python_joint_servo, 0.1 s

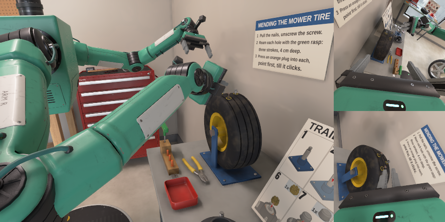R joints 13 66 -12 125 -118 31 -58, 596 -302 340, 81 52 -28, 43 -19 89, 13. L joints 74 23 -48 75 -73 85 -33, 678 27 424, -12 -80 -58, -97 -2 23, 110. Torso joints 633. Base. Camera 254 -846 483, 27 91 -32, 95 -30 -6
right.servo_j([0.227, 1.144, -0.214, 2.174, -2.060, 0.546, -1.019])
right.gripper.move(0.013)
left.servo_j([1.284, 0.399, -0.836, 1.313, -1.268, 1.478, -0.569])
left.gripper.move(0.110)
torso.move(0.633)
base.move(0.000, 0.000, 0.000)

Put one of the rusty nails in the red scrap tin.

right.servo_j([0.197, 1.142, -0.250, 2.149, -2.084, 0.409, -1.173])
